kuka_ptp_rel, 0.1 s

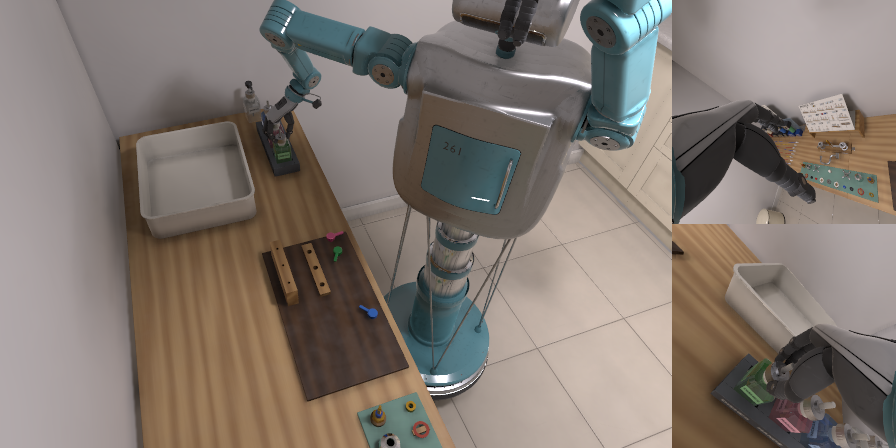R joints -6 97 -115 96 112 65 23, -37 -632 122, 0 -1 -100, 76 -65 0, 27, tips 16 25 124, 24 68 125, 6 68 125. L joints 152 -8 -61 19 67 -110 27, 415 60 867, 19 0 -98, -98 0 -19, 96, tips 15 12 123, 21 -106 124, 4 -106 125. Torso joints 435. Base. Camera 1007 134 1133, -59 -31 -75, -47 88 0

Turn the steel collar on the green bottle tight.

R: PTP_REL {A1 1.10, A2 1.50, A3 1.80, A4 3.84, A5 9.02, A6 -3.41, A7 0.05}
R: GRIP(12.0)
L: PTP_REL {A1 -0.03, A2 0.06, A3 0.01, A4 0.12, A5 0.01, A6 -0.03, A7 0.05}
